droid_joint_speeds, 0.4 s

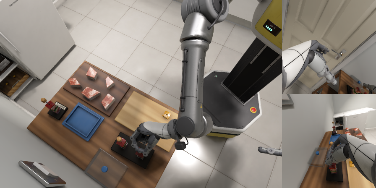R joints 106 15 -113 53 -111 69 -17, 838 -7 150, 70 18 -69, 24 -97 0, 0, tips 19 47 121, 20 57 123, 7 48 68, -11 46 60. L joints 18 17 -4 144 -3 -91 98, 582 283 240, 78 -51 -37, -55 -84 2, 104, tips 9 10 133, 25 -112 135, 7 -113 135, -11 -113 131. Torso joints 705. Camera 862 91 834, -22 -35 -91, -79 61 -5

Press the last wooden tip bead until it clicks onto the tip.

[0.05, 0.03, 0.01, 0.06, 0.02, 0.03, 0.00, 0.92, -0.010, -0.084, 0.021, -0.009, 0.074, 0.026, -0.002, -0.007, 0.028, 0.000, -0.006, 0.028, -0.01, 0.00, 0.01, 0.02, 0.00, 0.00, 0.00, 0.00, 0.000, 0.000, 0.000, 0.000, 0.000, 0.000, 0.000, 0.000, 0.000, 0.000, 0.000, 0.000, 0.001]
